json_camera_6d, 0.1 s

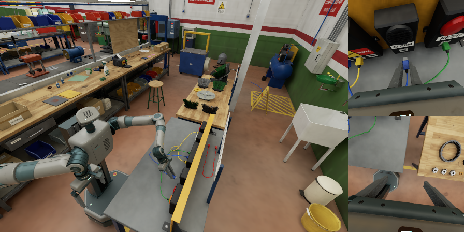R -432 411 836, -5 80 59, -37 54 -76, 128. L -11 477 1242, 41 84 37, -40 53 -75, 21. Base. Camera 1210, 5 -80 -59
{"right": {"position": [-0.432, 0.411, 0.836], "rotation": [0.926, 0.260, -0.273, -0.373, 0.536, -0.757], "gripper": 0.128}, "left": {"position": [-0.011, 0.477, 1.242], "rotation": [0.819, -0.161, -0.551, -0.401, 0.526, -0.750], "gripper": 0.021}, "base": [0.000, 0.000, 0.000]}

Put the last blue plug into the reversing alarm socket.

{"right": {"position": [-0.432, 0.410, 0.836], "rotation": [0.926, 0.260, -0.273, -0.373, 0.535, -0.758], "gripper": 0.128}, "left": {"position": [0.002, 0.495, 1.247], "rotation": [0.827, -0.176, -0.533, -0.376, 0.533, -0.758], "gripper": 0.000}, "base": [0.000, 0.000, 0.000]}
